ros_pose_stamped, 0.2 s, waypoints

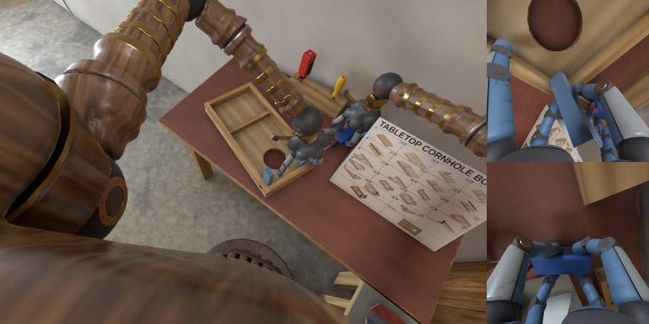R 776 -157 42, 1 5 -100, 16 -99 -4, 50, tips 0 -34 176, 31 -5 175, -5 35 176, -38 5 178. L 584 -25 92, 26 -16 -95, 54 84 0, 31, tips 0 25 179, 131 0 169, 2 -26 179, -130 0 169. Base. Camera 98 24 875, 40 18 -90, 41 -91 0
right_pose: {position: {x: 0.7758, y: -0.1568, z: 0.0421}, orientation: {x: -0.996, y: -0.081, z: -0.007, w: 0.023}}
right_gripper: {position: 0.0495}
right_thumb: {thumb_x: 0.0000, thumb_y: -0.0341, thumb_z: 0.1759}
right_index: {index_x: 0.0308, index_y: -0.0054, index_z: 0.1748}
right_middle: {middle_x: -0.0055, middle_y: 0.0350, middle_z: 0.1760}
right_ring: {ring_x: -0.0380, ring_y: 0.0046, ring_z: 0.1775}
left_pose: {position: {x: 0.5842, y: -0.0252, z: 0.0917}, orientation: {x: 0.276, y: 0.949, z: -0.043, w: 0.148}}
left_gripper: {position: 0.0311}
left_thumb: {thumb_x: 0.0000, thumb_y: 0.0248, thumb_z: 0.1787}
left_index: {index_x: 0.1311, index_y: -0.0001, index_z: 0.1689}
left_middle: {middle_x: 0.0021, middle_y: -0.0259, middle_z: 0.1786}
left_ring: {ring_x: -0.1302, ring_y: -0.0001, ring_z: 0.1693}
base: {forward: 0.0000, left: 0.0000, turn_left: 0.000}

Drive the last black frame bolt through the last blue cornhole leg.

right_pose: {position: {x: 0.7755, y: -0.1568, z: 0.0435}, orientation: {x: -0.996, y: -0.081, z: -0.007, w: 0.023}}
right_gripper: {position: 0.0344}
right_thumb: {thumb_x: -0.0030, thumb_y: -0.0133, thumb_z: 0.1646}
right_index: {index_x: 0.0040, index_y: 0.0194, index_z: 0.1578}
right_middle: {middle_x: 0.0129, middle_y: 0.0003, middle_z: 0.1541}
right_ring: {ring_x: -0.0033, ring_y: -0.0189, ring_z: 0.1567}
left_pose: {position: {x: 0.5903, y: -0.0304, z: 0.1136}, orientation: {x: 0.277, y: 0.939, z: -0.059, w: 0.194}}
left_gripper: {position: 0.0159}
left_thumb: {thumb_x: 0.0000, thumb_y: 0.0217, thumb_z: 0.1774}
left_index: {index_x: 0.1312, index_y: -0.0001, index_z: 0.1689}
left_middle: {middle_x: 0.0021, middle_y: -0.0225, middle_z: 0.1771}
left_ring: {ring_x: -0.1298, ring_y: -0.0001, ring_z: 0.1696}
base: {forward: -0.0001, left: 0.0000, turn_left: 0.000}
